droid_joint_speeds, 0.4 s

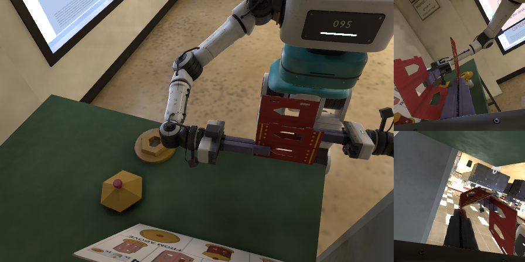R joints 49 46 -43 68 -31 81 -99, 529 -168 168, 0 100 0, -98 0 -21, 1. L joints 46 38 -62 102 141 -36 74, 428 -73 139, 0 -100 0, -92 0 -40, 1. Torso joints 322. Base. Camera 950 -211 755, -59 -20 -78, -23 97 -6

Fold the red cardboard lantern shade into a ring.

[-0.10, 0.02, 0.09, 0.09, -0.02, -0.04, -0.35, 1.00, 0.02, -0.02, 0.00, -0.03, 0.00, -0.01, 0.38, 1.00, 0.000, 0.000, 0.000, 0.000]
